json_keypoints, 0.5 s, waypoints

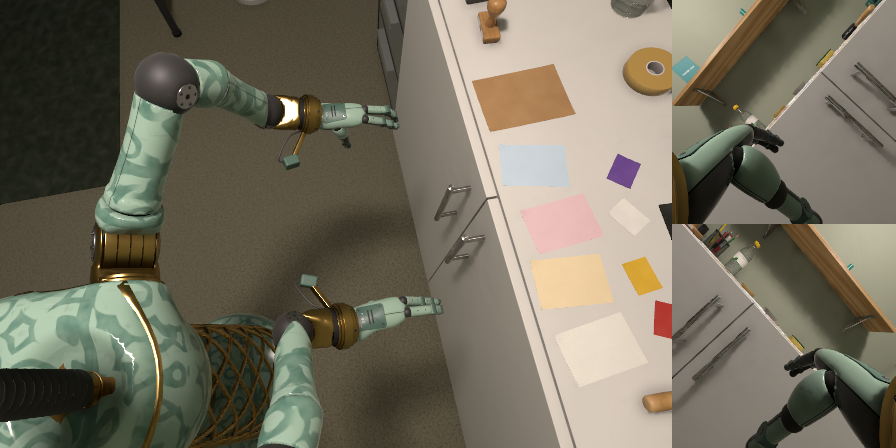R 454 50 752, 50 0 -87, 87 0 50, 81, tips 13 -11 103, 17 89 104, 4 90 105. L 455 379 752, 50 -1 -87, -87 2 -50, 81, tips 13 11 103, 18 -89 104, 4 -90 105. Camera 372 -27 1472, -1 32 -95, 99 -16 -6
{"right": {"points": [394.0, 50.8, 856.0, 410.1, 50.4, 726.9, 497.3, 50.1, 777.0], "thumb": [12.7, -10.5, 103.2], "index": [17.4, 89.5, 104.1], "middle": [3.6, 89.8, 104.9]}, "left": {"points": [395.0, 379.5, 856.4, 410.8, 379.4, 727.2, 498.2, 377.8, 777.1], "thumb": [12.7, 10.6, 103.2], "index": [17.9, -89.3, 103.7], "middle": [3.8, -89.8, 104.9]}}

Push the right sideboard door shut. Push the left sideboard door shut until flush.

{"right": {"points": [392.1, 50.3, 856.3, 408.1, 49.9, 727.2, 495.4, 49.6, 777.1], "thumb": [12.6, -10.3, 103.3], "index": [17.3, 89.3, 104.1], "middle": [3.6, 90.3, 105.0]}, "left": {"points": [392.2, 379.2, 857.2, 408.0, 379.0, 728.1, 495.3, 377.5, 777.9], "thumb": [12.7, 10.3, 103.3], "index": [17.1, -89.7, 104.0], "middle": [3.9, -89.6, 104.9]}}
